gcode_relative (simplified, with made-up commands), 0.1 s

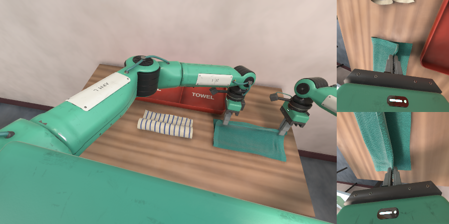R 552 -375 59, -35 0 -94, 94 1 -35, 4. L 546 -142 59, -36 0 -93, 93 -1 -36, 3. Base. Head 14 55. Camera 126 14 673, 55 14 -82, 24 -97 0

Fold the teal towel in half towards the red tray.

T1 G91 G1 X4.4 Y0.3 Z-6.7 A-0.1 B0.3 C0.2 S0.0
T2 G91 G1 X5.3 Y-0.2 Z-7.5 A-0.1 B0.4 C0.0 S0.0
